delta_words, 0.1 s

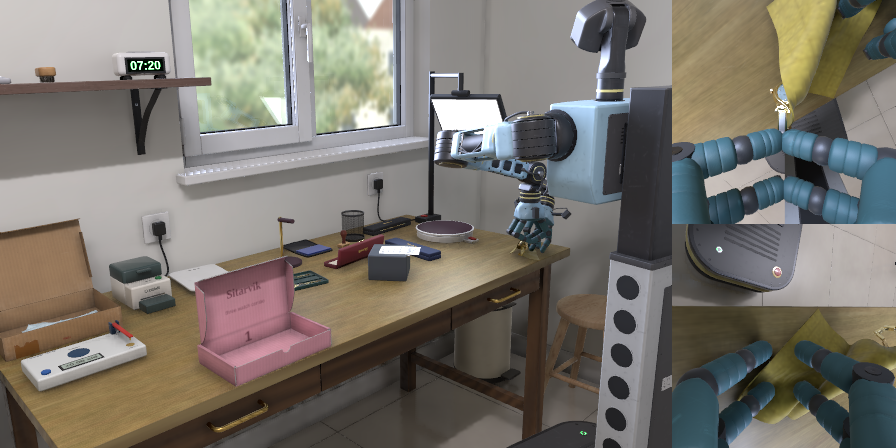R 620 560 1851, -32 82 -48, -60 -56 -56, 16, tips 19 -16 131, 19 16 131, -19 15 131, -19 -16 131. L 563 524 1744, 0 100 -3, 99 0 13, 0, tips 19 5 109, 19 -7 110, -19 -5 108, -19 5 108. Base. Camera 584, -1 25 97, 100 3 0

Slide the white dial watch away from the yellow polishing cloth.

R right 1 down 4 tipaway 0 close 1t500500500i500500500m500500500r500478504 L left 13 up 12 tipnear 5 cw 7t500494495i500510492m500508494r500493495 B500500500
